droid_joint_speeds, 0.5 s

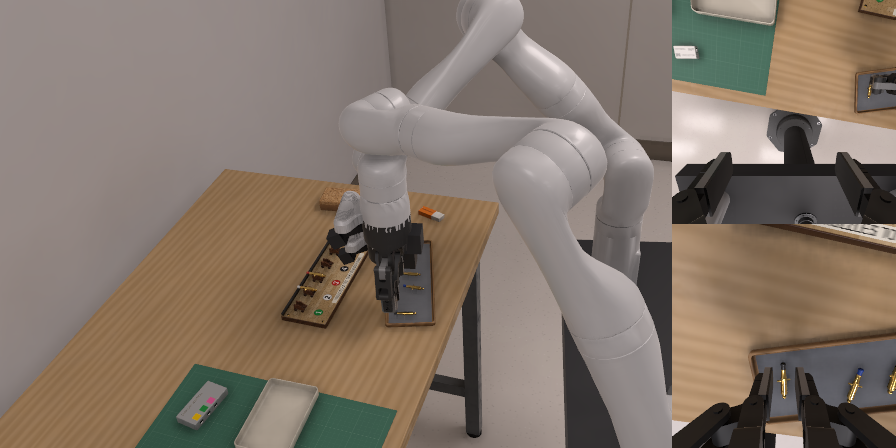R joints 12 38 -23 93 18 52 139, 498 -115 56, 0 -1 -100, 0 -100 1, 20. L joints 14 24 -28 78 11 81 139, 452 85 253, 0 0 -100, 0 -100 0, 85. Camera 246 1045 1093, 23 -78 -58, -97 -20 -12

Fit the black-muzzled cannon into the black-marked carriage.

[0.02, 0.02, 0.01, 0.04, 0.02, -0.05, -0.02, 0.77, 0.00, 0.00, 0.00, 0.00, 0.00, 0.00, 0.00, 0.00]
